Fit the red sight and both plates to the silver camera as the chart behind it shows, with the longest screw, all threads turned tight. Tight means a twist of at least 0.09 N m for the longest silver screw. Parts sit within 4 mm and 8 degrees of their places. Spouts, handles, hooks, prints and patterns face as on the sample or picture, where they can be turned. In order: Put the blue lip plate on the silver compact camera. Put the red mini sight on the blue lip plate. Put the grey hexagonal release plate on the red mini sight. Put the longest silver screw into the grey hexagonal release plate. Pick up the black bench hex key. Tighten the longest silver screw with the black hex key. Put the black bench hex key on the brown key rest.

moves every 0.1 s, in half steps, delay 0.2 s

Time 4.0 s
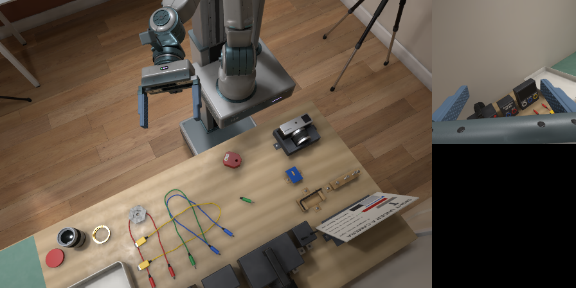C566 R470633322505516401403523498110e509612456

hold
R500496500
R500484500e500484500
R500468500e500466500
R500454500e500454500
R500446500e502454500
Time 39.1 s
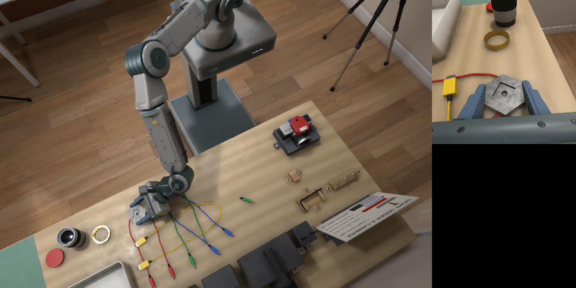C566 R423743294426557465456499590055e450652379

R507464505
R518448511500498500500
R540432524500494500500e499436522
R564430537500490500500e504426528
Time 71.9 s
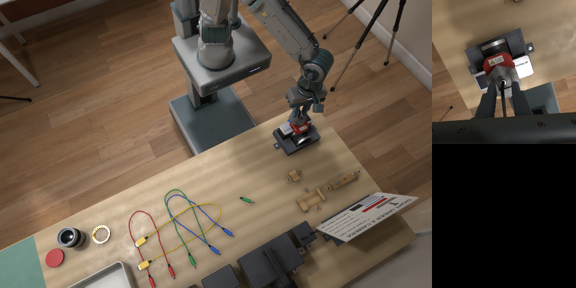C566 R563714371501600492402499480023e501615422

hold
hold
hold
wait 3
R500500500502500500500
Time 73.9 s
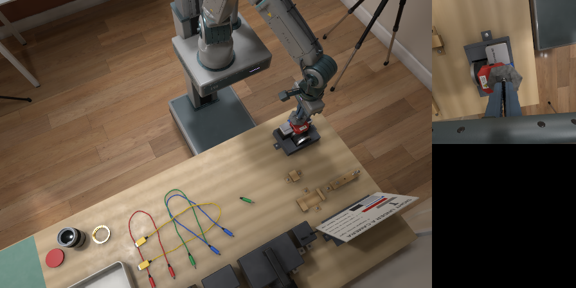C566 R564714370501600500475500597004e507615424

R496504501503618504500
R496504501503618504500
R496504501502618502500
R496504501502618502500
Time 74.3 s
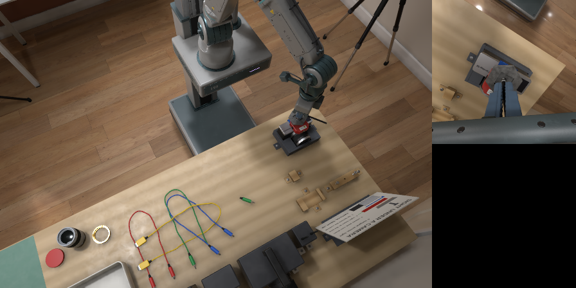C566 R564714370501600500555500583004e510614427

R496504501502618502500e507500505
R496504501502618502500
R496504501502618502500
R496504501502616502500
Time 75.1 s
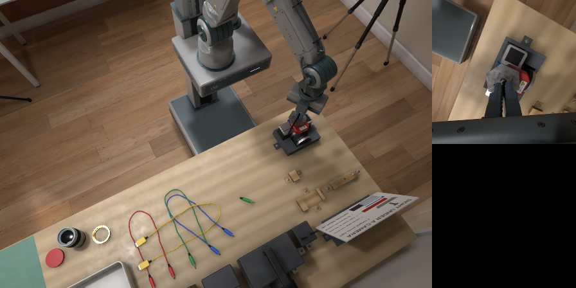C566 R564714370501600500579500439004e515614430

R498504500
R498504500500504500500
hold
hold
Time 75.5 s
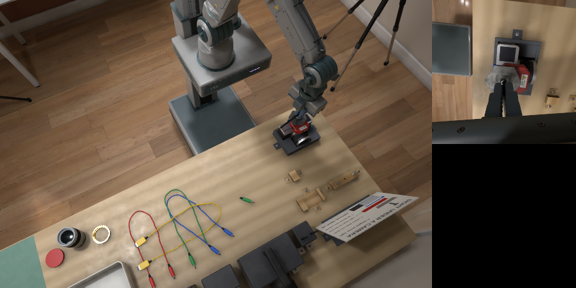C566 R564714370500600500561500421004e516614431

R498500500500494500500
R498496500500486500500
R498494500500454502500
R498494500500422502500
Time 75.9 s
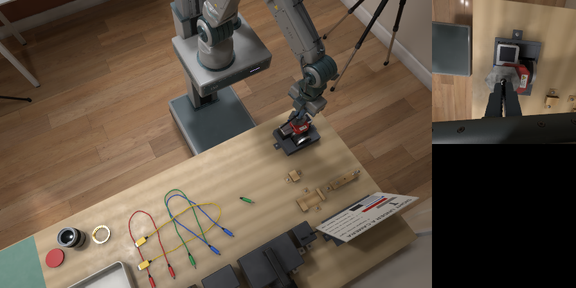C566 R564714370501600499563499422004e516614431

R498496500500398500500
R500498502500388500500
R500500500498382500500
R502500500498382500500
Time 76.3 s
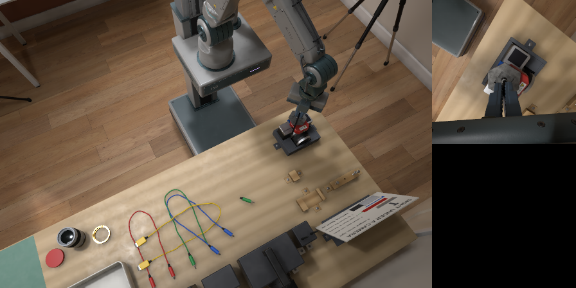C566 R563713370500600500595500468004e514614431

R500500500500382498500
R500498500500382498500
R500498500498382500500
R500500500498382500500
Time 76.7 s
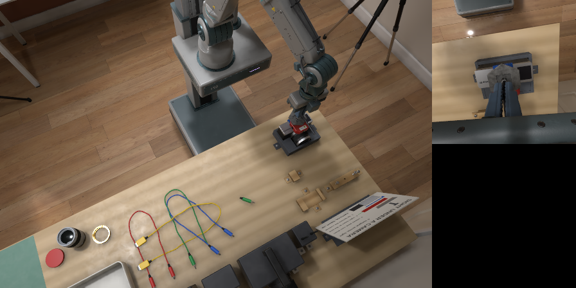C566 R564713370500600500587500549004e512614429

R500500502498382500500
R500500500500382498500
R500498502500382498500e481504485
R500498500498382500500
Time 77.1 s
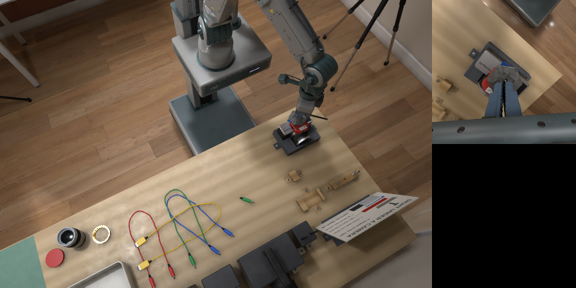C566 R564713370500600500521500598004e510614427

R500498500498382500500
R500500500498382500500
R500500500500382498500
R498500500500382498500
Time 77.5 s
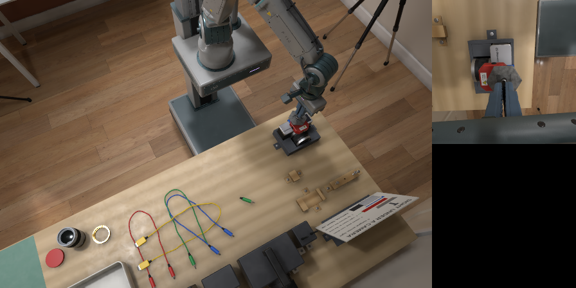C566 R564712371500600500442500581004e507615424

R498498500498384498500
R500500500498392498500
R500504500498420500500
R500508500500452500500
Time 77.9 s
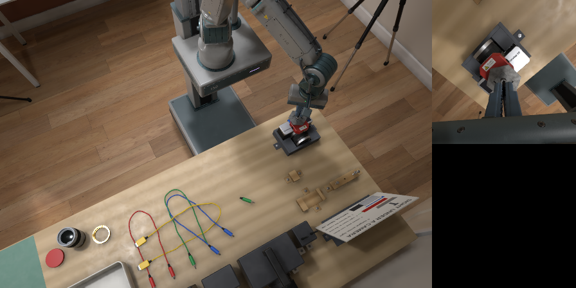C566 R563712370500600500401500512004e503616421

R500508500500478500500
hold
R500508500
hold
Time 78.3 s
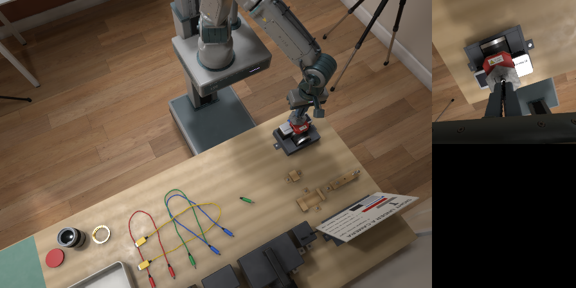C566 R563713370500600500402500480004e501617419

hold
R500504500
R502502500500506500500
R502500500500522500500
R502500500500534500500
R500500500502532500500
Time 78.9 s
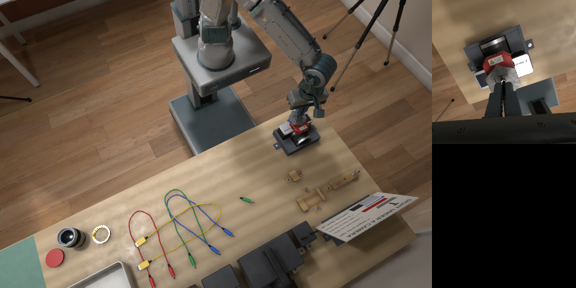C566 R563713370500600500402500483004e501617419

R500502500502522500500
R500504500500506500500
R498504500498490500500
R498504498500482500500
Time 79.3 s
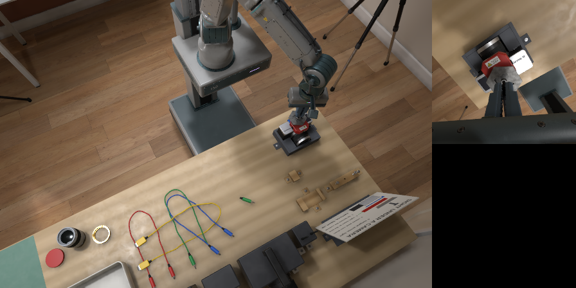C566 R564713370500600500400500502004e502616420

R498502498500478500500
R498502498500478502500
R498502498498478500500
R498502498500478500500
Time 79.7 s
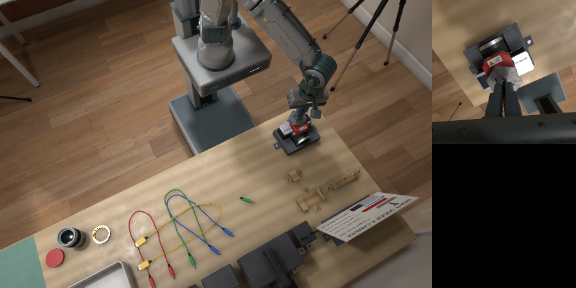C566 R564713371500600500401500489004e502617419

R498502498500478500500
R500502498500478500500
R500502500498478500500
R500504500498478500500
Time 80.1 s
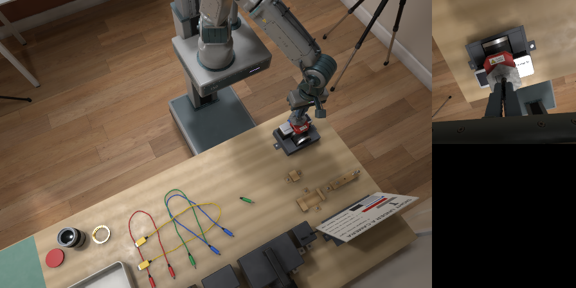C566 R564713370500600500403500474004e501617418

R500504498500480500500
R498502498500484500500
R498502498500490500500
hold
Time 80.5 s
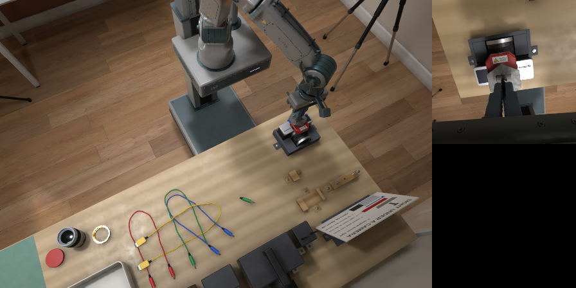C566 R564714370500600500408500460004e500617418

hold
hold
R500502498500516500500
R500502498500534502500
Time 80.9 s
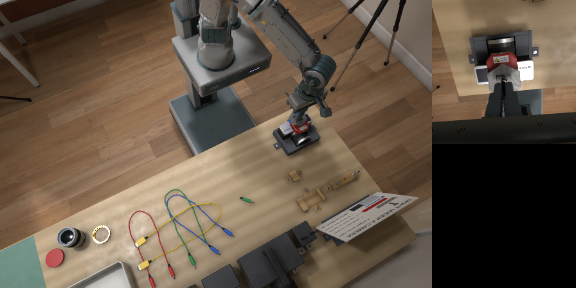C566 R564714370500600500410500457004e500618417

R500502500500564502500
R500502500500590502500
R498502498500606500500
R498502498500612502500
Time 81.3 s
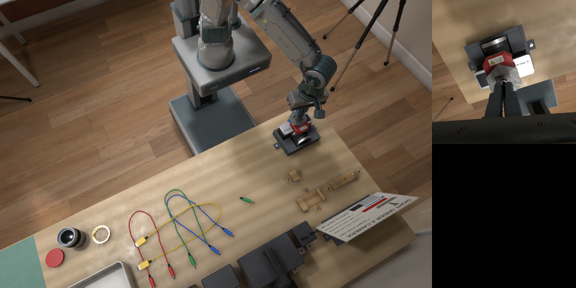C566 R564714370500600500401500488004e501617418

R498502498502614502500
R498502498502614502500
R498502498500614502500
R498502498500616502500
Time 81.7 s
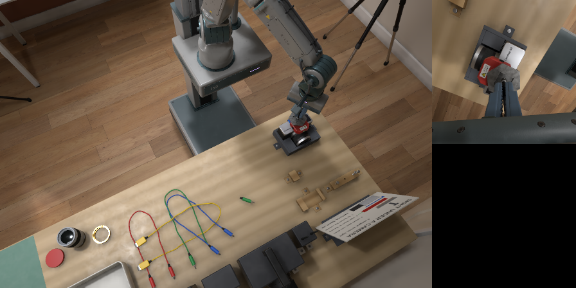C566 R564714371501600501421500561004e505616422

R498502498502616502500
R498502498502614502500
R496504499502614502500
R496504499500614502500
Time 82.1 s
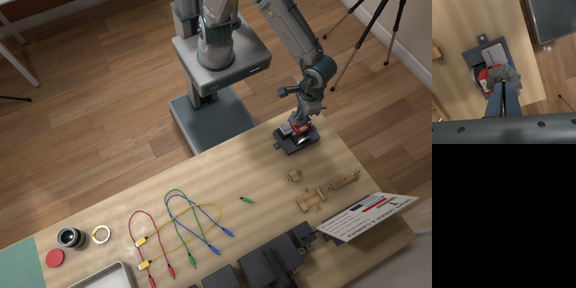C566 R564714370501600500491500600004e508615425

R496504499502614502500
R496504499502614502500e509500503
R496504501502614502500
R496504501502614502500
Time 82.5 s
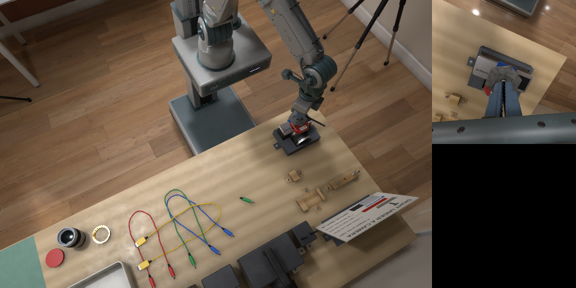C566 R564714370501600500573499569004e512614428

R496504501502614502500
R496504501502614502500
R496504501502610502500
R498504500502602502500
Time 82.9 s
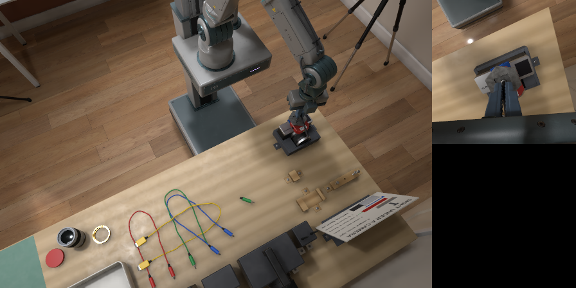C566 R564714370501600500600499495004e514614429

R498504500500580502500
R498504500500554502500
R498504500500526502500
hold
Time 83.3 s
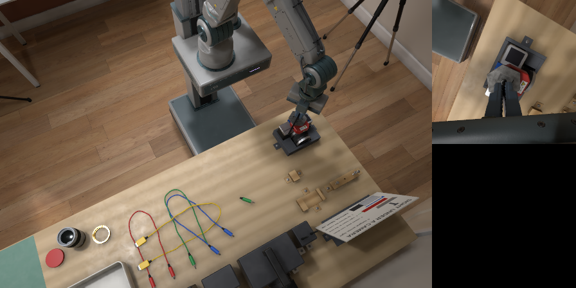C566 R564714370500600499583499444004e515614431

hold
R498500500500496500500
R498496500500486500500
R498494500500454500500
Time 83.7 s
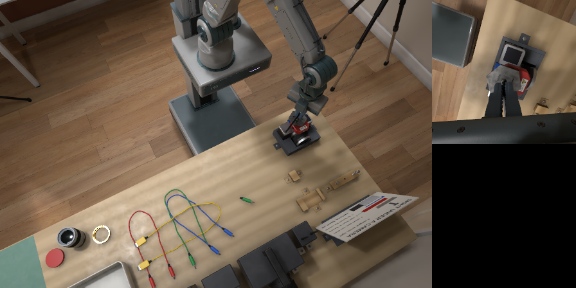C566 R564714370500600500578500438004e516614431

R498494500500422500500
R498496500498398500500
R498496500498386500500
R500498500498382500500
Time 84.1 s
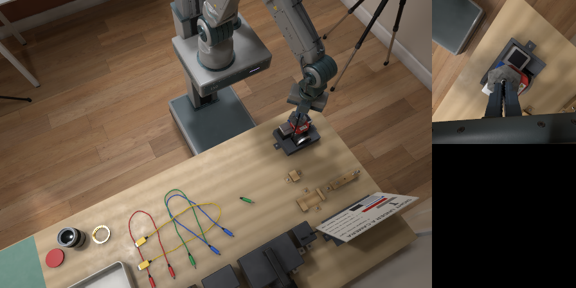C566 R564713370501600500596499472004e515614431

R502500500500382500500
R500500500500382500500
R500500500498382500500
R500500500498382500500
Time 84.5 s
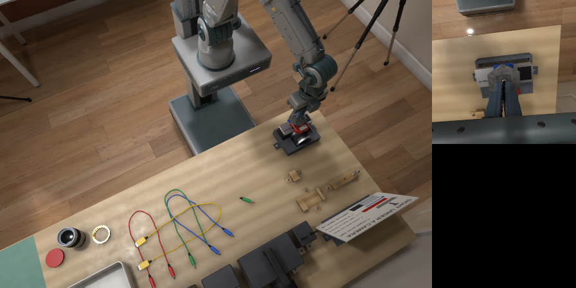C566 R564713370500600500579499561004e512614428

R500500502498382500500
R500500500498382498500
R500498500500382498500
R500498500500382500500
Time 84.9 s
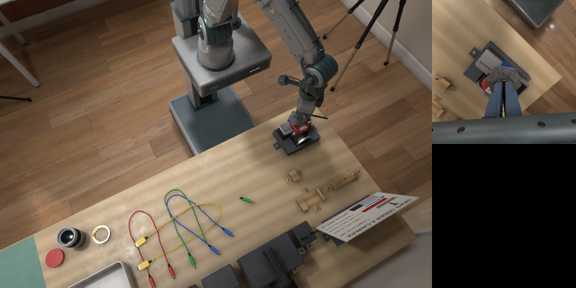C566 R564713370500600500518500598004e510614427

R500498500498382500500e481504483
R500500502498382498500
R498500500498382498500
R500500500498382500500
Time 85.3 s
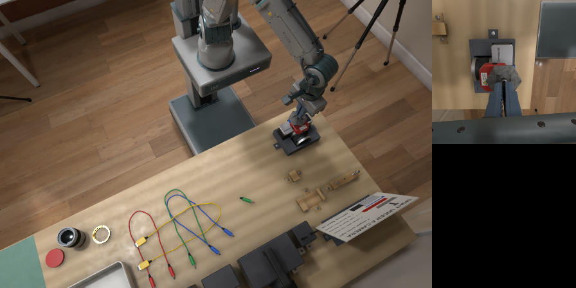C566 R564713370500600500439500579004e507615424

R500498500498384500500
R500498500500384500500
R498500500500390498500
R500504500500420498500
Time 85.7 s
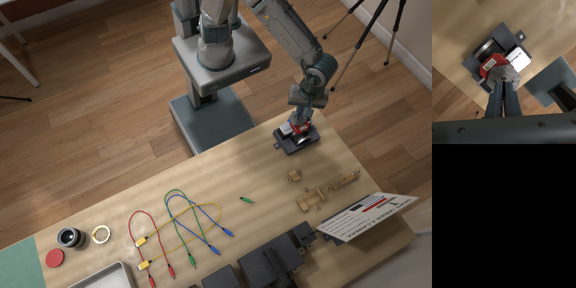C566 R564713370499600500400500508004e503616421

R500506500500452500500
R500508500500478500500
R500508500
hold
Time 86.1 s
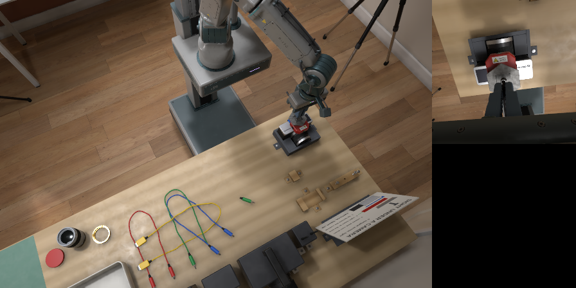C566 R564713370500600500409500458004e500617418

hold
R500504500
R500502500500508500500
R500500500500522500500
R500500500500534500500
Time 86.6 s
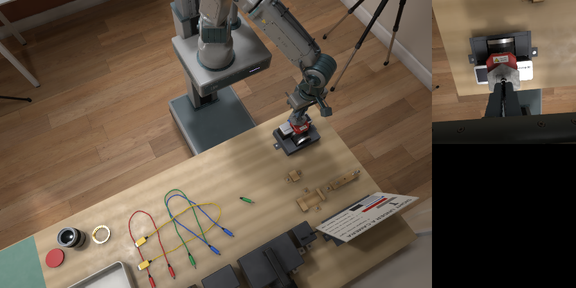C566 R564713370500600500410500457004e500617418

R500500500500532500500
R498504500500522500500
R498504502500506500500
R498504502500490502500
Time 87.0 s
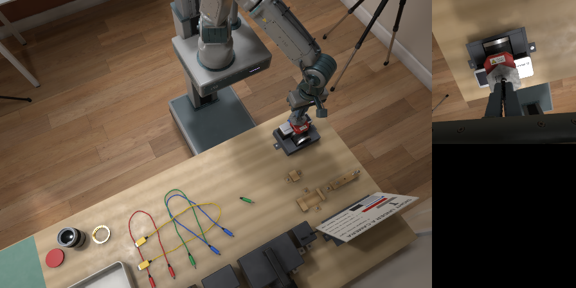C566 R564713370500600500403500474004e501617419

R500504500502482502500
R500504500502478500500
R500506500500478500500
R500506500500478500500
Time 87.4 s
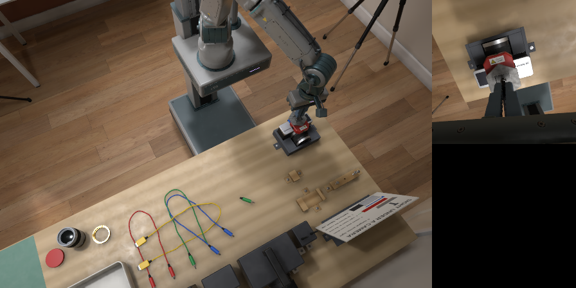C566 R563713370500600500404500471004e501617419

R500506500500478500500
R500506500500476500500
R500506500500476500500
R500506500500478500500
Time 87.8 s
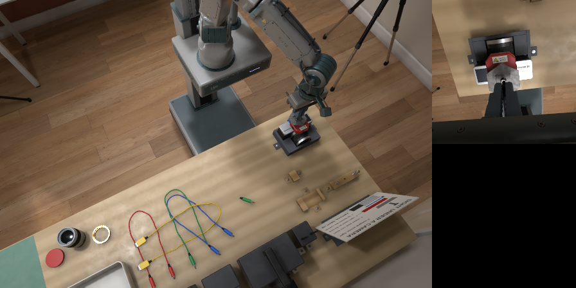C566 R563713370500600500410500457004e500617418

R500506500502478500500
R500506500500480500500
R500506500500484500500
R500508500500490500500
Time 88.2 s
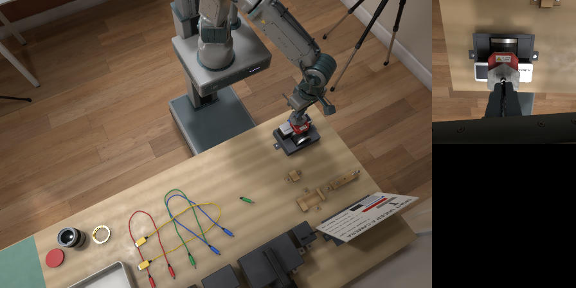C566 R563713370500600500418499443004e499617417

hold
R502508500502498500500
hold
hold
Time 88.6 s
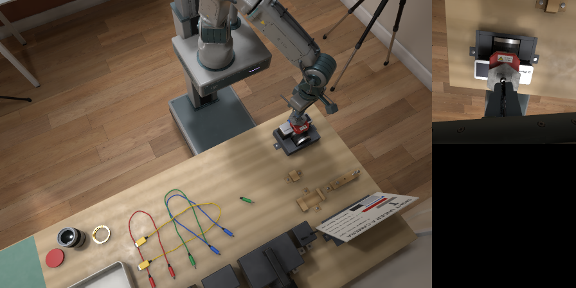C566 R563713370499600500422499437004e499618417

R502504500500502500500
R502502500500506500500
R500500500500520500500
R500498500500536498500
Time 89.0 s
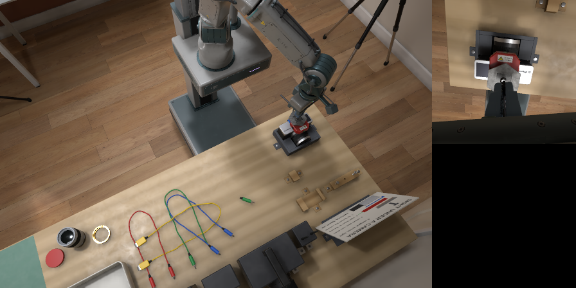C566 R563713370499600500422499438004e499618416

R500498500500548500500
R500500500500552500500
R502502500502544500500
R500504500502532500500
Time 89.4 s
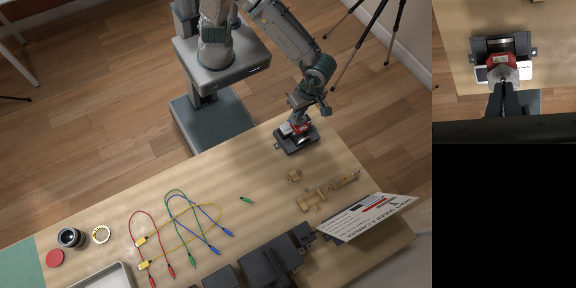C566 R563713370500600500408500461004e500617418

R500504500500512500500
R500504500500494500500
R500506500500482500500
R500506500500478500500
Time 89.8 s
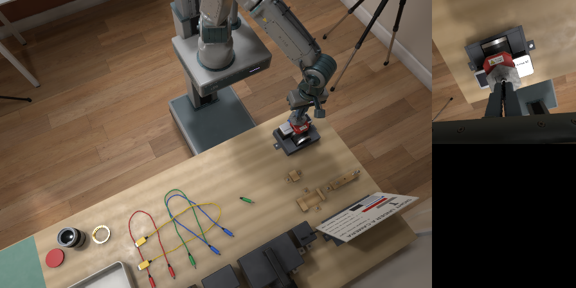C566 R564713370500600500403500476004e501617419

R500506500500476500500
R500506500500476500500
R500506500500476500500
R500506500500476500500
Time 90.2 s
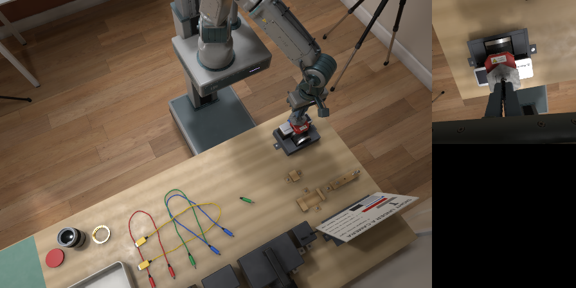C566 R563713370500600500407500464004e501617418

R500506500500476500500
R500506500500476500500
R500506500500476500500
R500506500500476500500
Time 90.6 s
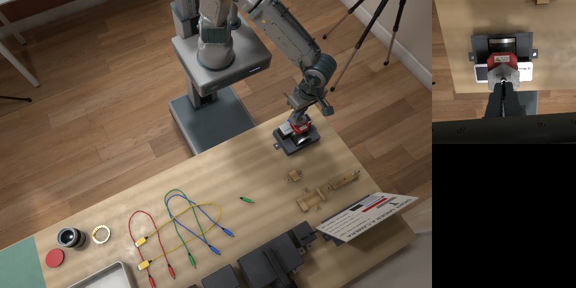C566 R563713370500600500414500449004e500617418

R500506500500482500500
R500508500500488500500
hold
R502508500502496500500
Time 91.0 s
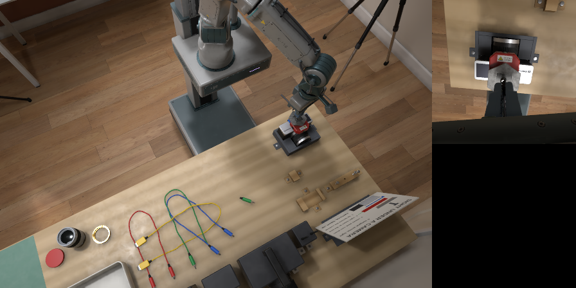C566 R563713370500600499421499438004e499618417

hold
hold
R502504500500500500500
R502502500500506500500
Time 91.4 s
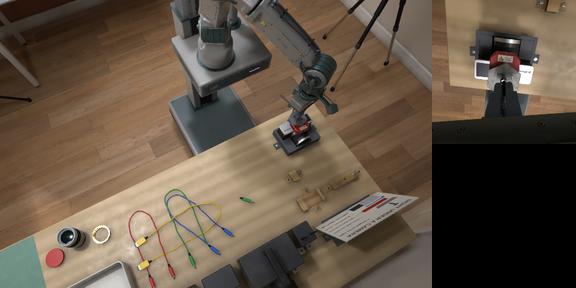C566 R563713370499600500422500437004e499618416

R500500500500520498500
R500498500500536500500
R500498500500548500500
R502498500500554500500
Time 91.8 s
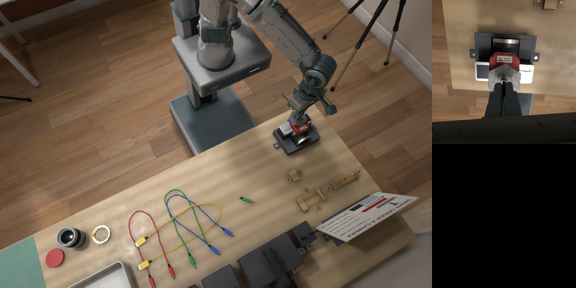C566 R563713370500600500414500448004e500617417

R500500500502556500500
R498500500502556500500
R500500500502554500500
R500500500500554502500
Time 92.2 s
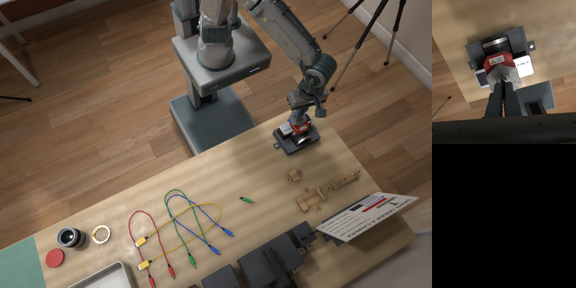C566 R564713370500600500402500480004e501617419

R500500500500554502500
R500502500500550500500
R500502500500534500500
R498504500
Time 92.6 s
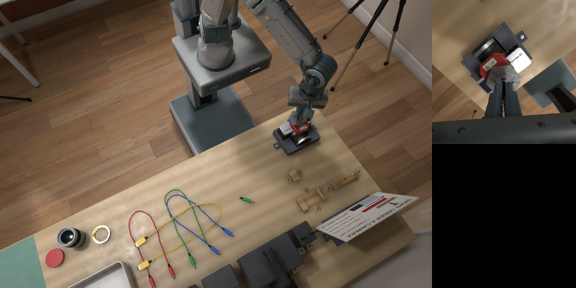C566 R564713370500600500402500519004e504616421

R500506500500496500500
R500506500500484500500
R500506500500478500500
R500506500500476500500
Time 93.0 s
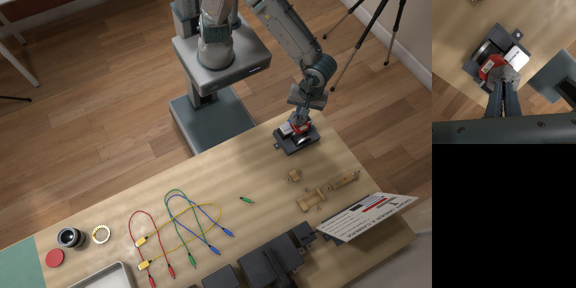C566 R564713370500600500404500527004e504616422

R500506500500476500500
R500506500500476500500
R500506498502476500500
R500506498500476500500
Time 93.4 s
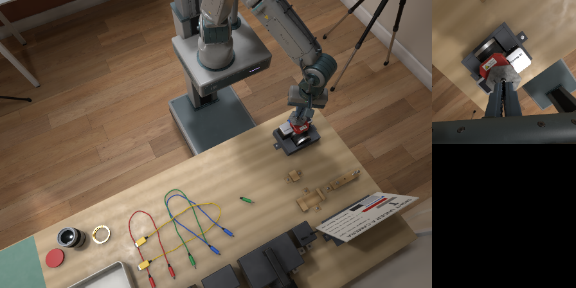C566 R564713370500600500401500512004e504616421

R500506498500476500500
R500506500500476500500
R500506500500476500500
R500506500500476500500
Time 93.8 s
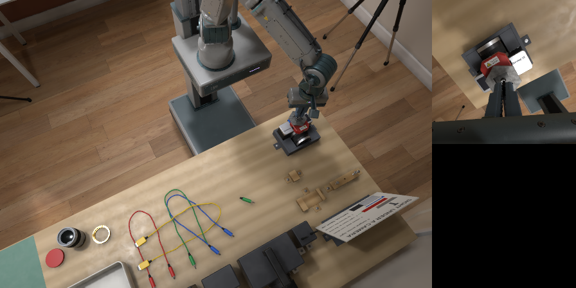C566 R563713370500600500400500496004e503616420

R500506500500476498500
R502506500500476498500
R502506500500476500500
R502506500500476500500
